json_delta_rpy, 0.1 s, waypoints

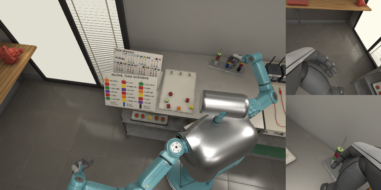R 457 -515 211, 13 37 -92, 93 -36 -2, 26, tips 15 19 124, 15 75 125, 7 44 74. L 218 684 340, 37 -64 -67, -52 -74 42, 36, tips 15 -21 125, 21 -72 126, 4 -72 125. Base. Camera -176 470 1433, 49 -19 -85, -45 -89 -6

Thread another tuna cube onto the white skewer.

{"right": {"position": {"x": -5.0, "y": 75.2, "z": -21.6}, "rotation": {"roll": 1.4, "pitch": -0.5, "yaw": 13.0}, "grip": 0.26, "thumb": {"thumb_x": 0.2, "thumb_y": 0.1, "thumb_z": 0.0}, "middle": {"middle_x": 0.0, "middle_y": 0.0, "middle_z": 0.1}}, "left": {"position": {"x": -0.2, "y": 0.5, "z": -0.1}, "rotation": {"roll": 0.0, "pitch": 0.0, "yaw": -0.8}, "thumb": {"thumb_x": 0.0, "thumb_y": -0.1, "thumb_z": 0.0}, "index": {"index_x": 0.0, "index_y": -0.1, "index_z": 0.0}, "middle": {"middle_x": 0.7, "middle_y": -0.5, "middle_z": 0.4}}, "base": {"forward": -0.1, "left": -0.2, "turn_left": 0.0}}
